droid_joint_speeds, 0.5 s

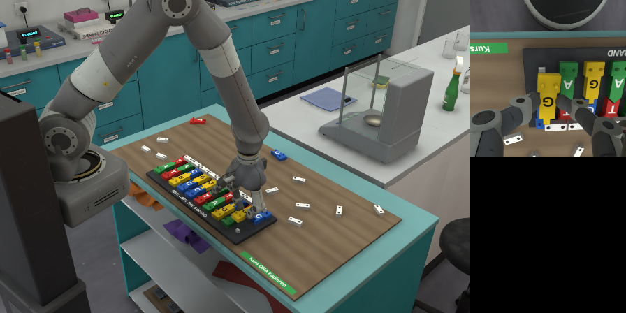R joints 45 37 11 122 -16 26 -110, 424 -240 88, 2 5 -100, 24 97 5, 20, tips 0 -22 176, 30 110 168, 0 21 178, -30 115 166. Torso joints 881. Base. Camera -447 -903 945, 66 53 -53, 63 -78 0

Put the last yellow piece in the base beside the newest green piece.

[0.05, 0.09, 0.00, 0.01, -0.04, -0.10, -0.09, 0.96, 0.000, 0.000, 0.000, 0.000, 0.000, 0.000, 0.000, 0.000, 0.000, 0.000, 0.000, 0.000, 0.000, 0.000, 0.000, 0.000]
